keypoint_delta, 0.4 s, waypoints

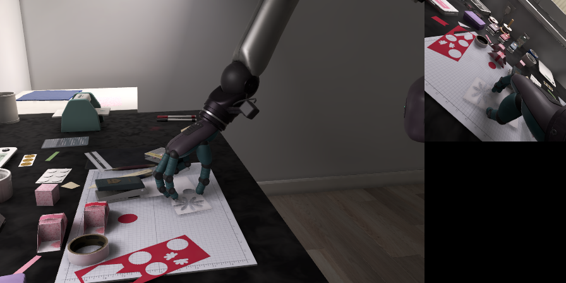R -49 325 726, -1 100 -4, -93 -3 -36, 43, tips 16 23 124, 23 76 125, 6 86 125, -10 43 56, -22 42 51. Camera 344, 0 30 95, 100 0 0

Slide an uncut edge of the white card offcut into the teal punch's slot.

R488500495487499494514500505t500506499i500500500m500496500r500500500l500500500
